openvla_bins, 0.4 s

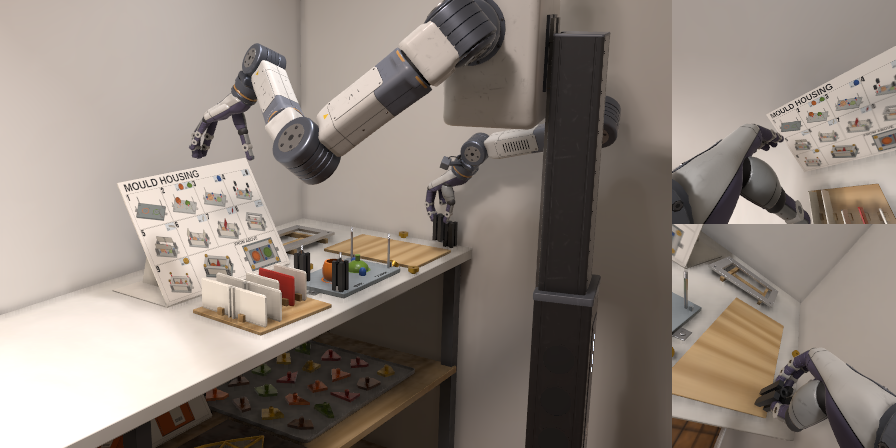R 280 -18 2355, 0 97 25, -67 -18 72, 22, tips 15 28 124, 23 65 125, 6 65 125, -10 40 59, -21 40 54. L -241 -154 1920, 0 97 25, 93 9 -35, 96, tips 15 12 123, 21 -106 124, 4 -106 125, -13 -107 122, -28 -104 102. Base. Camera 666, 0 -97 -25

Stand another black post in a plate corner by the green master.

78 98 98 129 116 125 19 128 128 128 128 128 128 128 128 128 128 129 127 128 128 127 128 128 128 128 128 128 255 128 128 128 128 128 128 128 128 128 128 128 128 128 128 128 128 128 128
